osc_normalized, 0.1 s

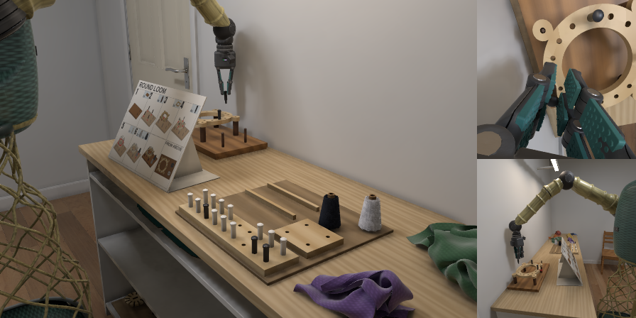R 889 20 201, 0 0 -100, -85 52 0, 13. Base. Camera -97 -1460 521, 55 77 -33, 81 -58 -1

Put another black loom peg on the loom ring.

[-0.007, 0.005, -0.065, 0.000, 0.000, 0.000, 0.87, 0.000, 0.000, 0.000]
